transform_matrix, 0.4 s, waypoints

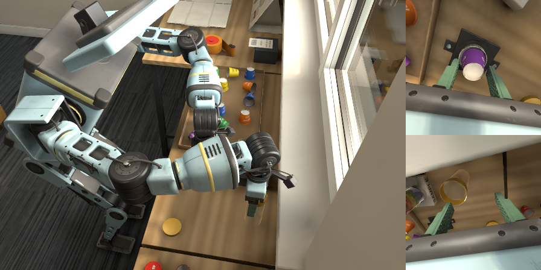R 658 -301 173, -1 1 -100, 0 -100 -1, 78. L 491 -108 61, 0 0 -100, 21 -98 0, 52. Base. Camera 614 -846 1002, -12 67 -73, 98 17 0
right matrix: 1.000 0.003 -0.005 0.658 0.004 -1.000 0.008 -0.301 -0.005 -0.008 -1.000 0.173; gripper: 0.078
left matrix: 0.978 0.207 -0.003 0.491 0.207 -0.978 -0.001 -0.108 -0.003 0.001 -1.000 0.061; gripper: 0.052
base: 0.000 0.000 0.000

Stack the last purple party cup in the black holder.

right matrix: 1.000 0.004 -0.005 0.658 0.004 -1.000 0.008 -0.301 -0.005 -0.008 -1.000 0.173
left matrix: 0.978 0.208 -0.001 0.491 0.208 -0.978 -0.002 -0.108 -0.001 0.001 -1.000 0.069; gripper: 0.056
